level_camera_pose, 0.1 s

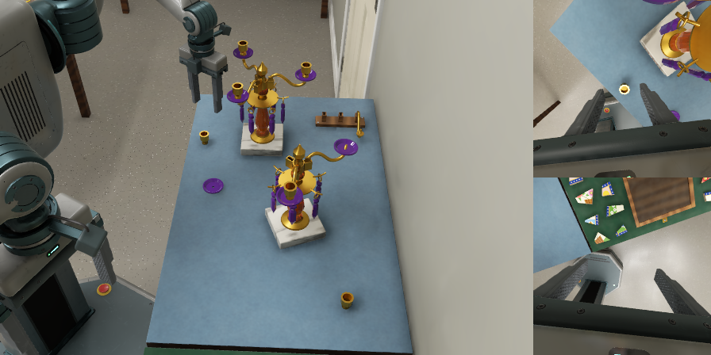R -258 641 384, 0 100 0, -50 0 -87, 128. L -165 941 1232, 0 100 0, 82 0 -57, 68. Base. Camera 1821, 0 71 71, 100 0 0
R436660346500600500450500413128 L459735558500600500582500443068 B500500500

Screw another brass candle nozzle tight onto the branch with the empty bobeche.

L456747553501600500587499450068
